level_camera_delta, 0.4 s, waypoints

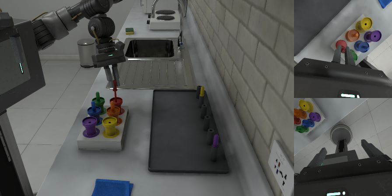R -388 264 650, 0 100 0, -40 0 -92, 110. L -129 440 891, 18 94 -29, -85 0 -53, 13. Base. Camera 606, -1 49 87, 100 2 0

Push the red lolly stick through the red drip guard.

R500500500 L500541500500500500497 B500500500
